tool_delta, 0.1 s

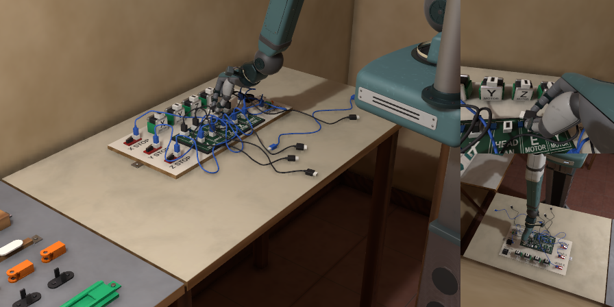R -44 808 1720, -43 90 -6, -32 -9 94, 4, tips 14 33 124, 16 60 126, 6 45 63. Base. Camera 867, 0 49 87, 100 1 0

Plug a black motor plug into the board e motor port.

R498501494501490487496t501513496i502487496m500500501 B500500500
